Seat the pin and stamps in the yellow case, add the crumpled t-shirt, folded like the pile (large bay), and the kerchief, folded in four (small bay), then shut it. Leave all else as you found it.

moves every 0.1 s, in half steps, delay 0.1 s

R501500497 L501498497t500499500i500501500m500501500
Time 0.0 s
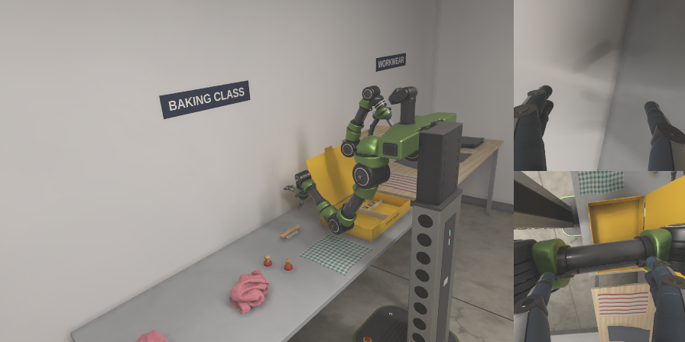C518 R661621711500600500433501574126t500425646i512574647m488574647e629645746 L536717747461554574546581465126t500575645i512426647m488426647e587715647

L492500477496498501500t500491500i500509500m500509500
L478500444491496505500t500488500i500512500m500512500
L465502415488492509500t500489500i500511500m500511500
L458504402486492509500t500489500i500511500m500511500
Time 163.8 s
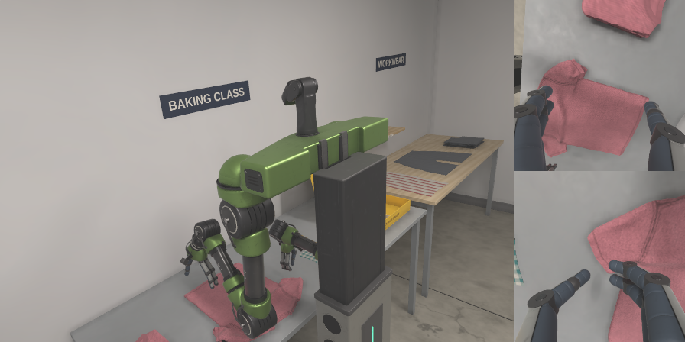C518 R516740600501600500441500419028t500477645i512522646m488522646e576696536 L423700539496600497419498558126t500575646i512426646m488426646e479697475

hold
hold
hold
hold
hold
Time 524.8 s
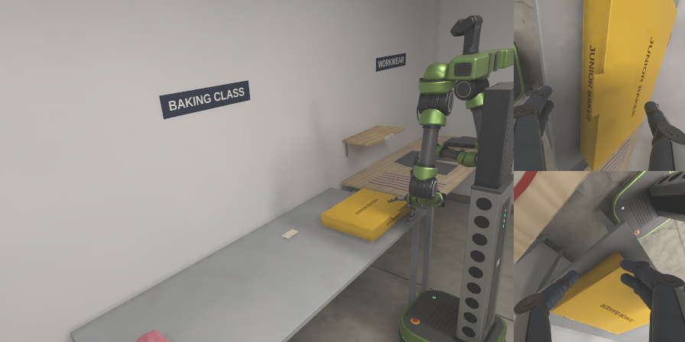C518 R734718765475596491513494401059t500461646i512538647m488538647e785657674 L682731699455575549449433555126t500575645i512426646m488426647e669657605

L483436493486492486500
L476428492482490481500
L474426492482490479500
L474426492482490481500
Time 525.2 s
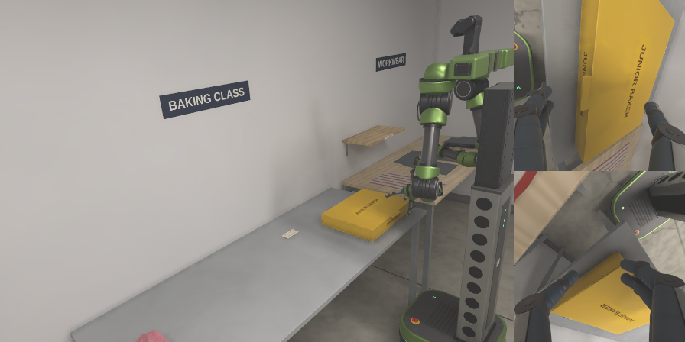C518 R734718765475596491513494401059t500461646i512538647m488538647e785657674 L679721698459582541441442557126t500575645i512426646m488426647e668655598

L476426492481488482500
L476426492481488482500
L476430494482490481500
L483450495489492487500
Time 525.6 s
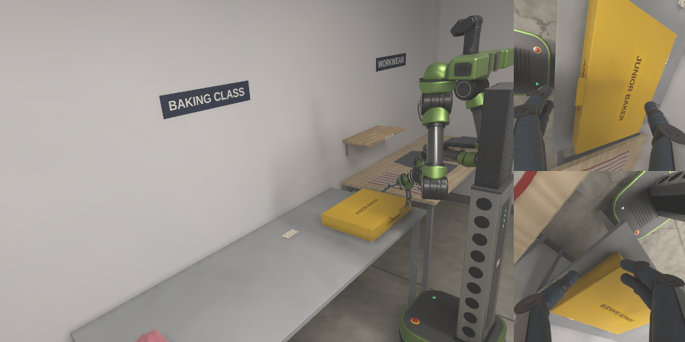C518 R734718765475596491513494401059t500461646i512538647m488538647e785657674 L674707696469591527430459559126t500575645i512426646m488426647e676653590

L490474497494496494500
hold
hold
hold
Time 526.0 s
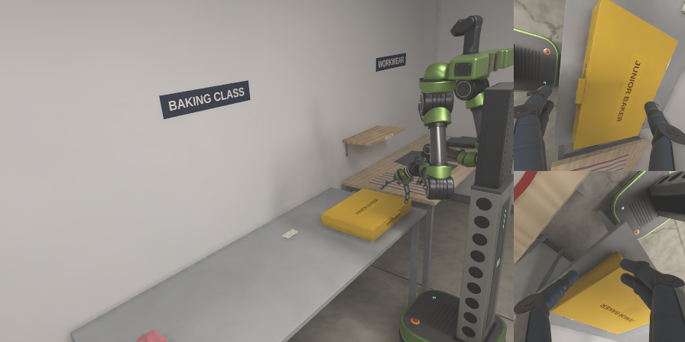C518 R735718765475596491513494401059t500461646i512538647m488538647e785657674 L673704695471593523428463559126t500575645i512426646m488426647e678653589

hold
L502500499
hold
hold
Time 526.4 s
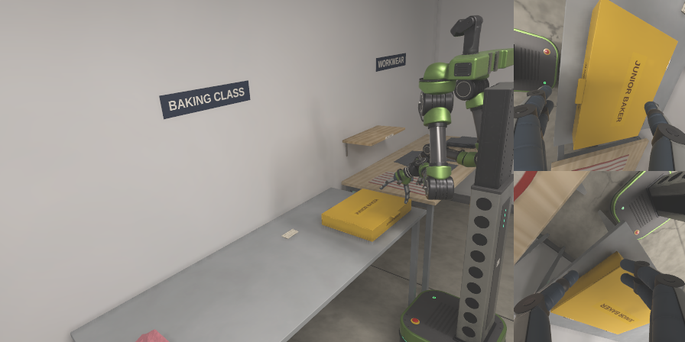C518 R734718765475596491513494401059t500461646i512538647m488538647e785657674 L673704695471593523428463559126t500575645i512426646m488426647e678653589

hold
hold
hold
hold
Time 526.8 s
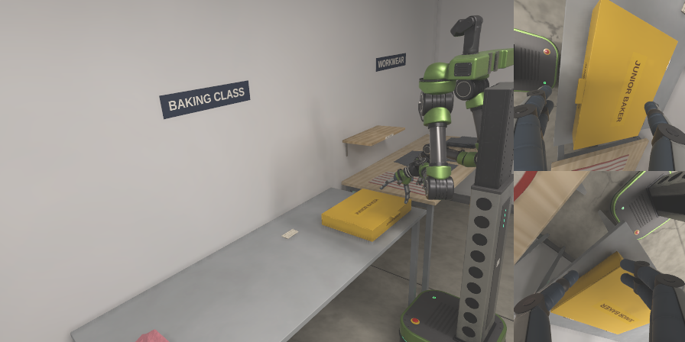C518 R734718765475596491513494401059t500461646i512538647m488538647e785657674 L673704695471593523428463559126t500575645i512426646m488426647e678653589

done
